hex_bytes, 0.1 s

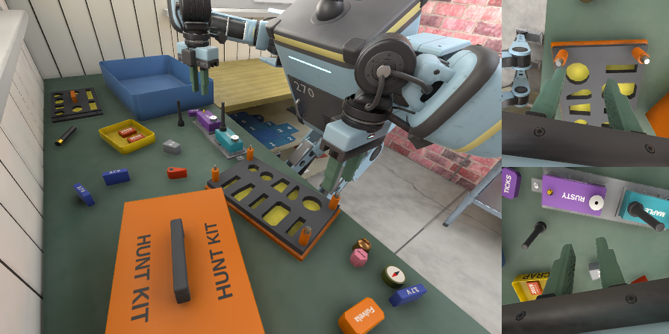R -135 264 699, 0 100 0, 84 0 -54, 25. L 187 282 335, 0 100 0, -83 0 -56, 45. Base. Camera 419, 4 62 78, 100 -7 0

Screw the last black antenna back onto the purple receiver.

82275A8347FB7FC5BAC4C800800800800800800966800800800
